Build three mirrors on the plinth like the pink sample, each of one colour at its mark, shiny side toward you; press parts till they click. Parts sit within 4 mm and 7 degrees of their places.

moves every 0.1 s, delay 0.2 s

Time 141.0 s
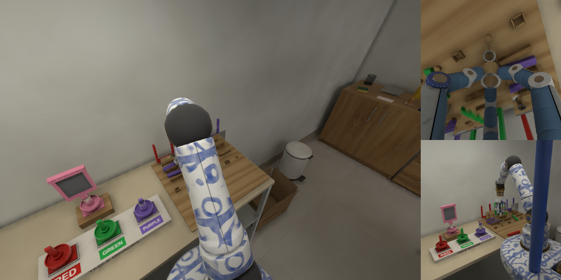C540 R470660391500600501409500542022t500481645i516509645m484509646e488557323

R462486464
R462488464
R461489465
R461489465
R462489464
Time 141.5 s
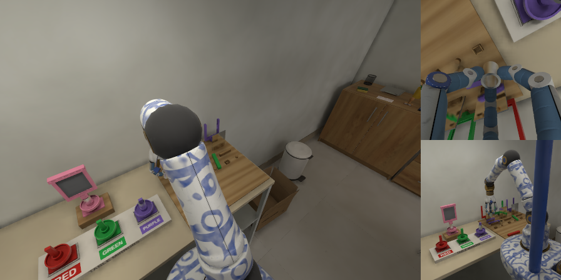C540 R449652371501600500409501542022t500481645i516509645m484509646e484550310

R462490464
R461491464e489499483
R462492465e488500484
R461493464
R461494464
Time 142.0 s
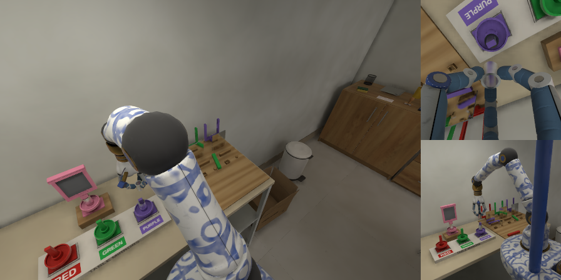C540 R428647351501600500409501542022t500481645i516509645m484509646e479548300

R462496465i492494497
R463497466
R467501469
R473505475
R482509484
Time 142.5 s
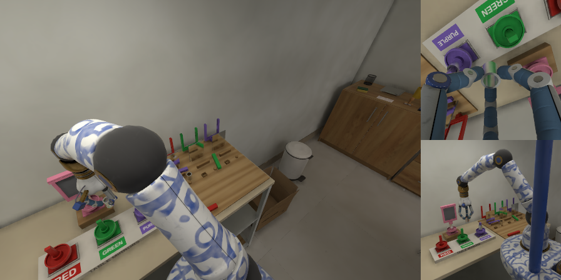C540 R407645332501600500409501542022t500481645i517509646m484509646e472550294

R490510491
R496506496
hold
hold
hold
